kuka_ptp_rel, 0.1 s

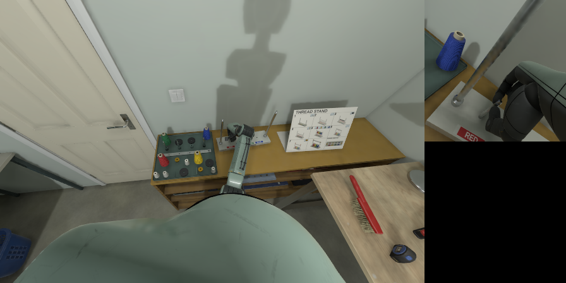R joints -7 23 82 21 -67 -30, 713 166 78, 8 6 -100, 81 58 10, 1, tips 22 40 129, 25 66 131, 8 54 76, -14 52 67. Torso joints 744. Base. Head 24 54. Camera 97 30 865, 54 24 -81, 41 -91 0

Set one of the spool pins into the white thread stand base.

PTP_REL {A1 -0.01, A2 0.19, A3 0.97, A4 -0.17, A5 -1.09, A6 0.45}
GRIP(9.3)
SET_thumb({thumb_x 0.0, thumb_y -3.4, thumb_z 0.0})
SET_index({index_x -0.6, index_y 5.4, index_z -0.2})
SET_middle({middle_x 0.0, middle_y -0.5, middle_z 3.5})
SET_ring({ring_x 0.0, ring_y -1.0, ring_z 3.0})
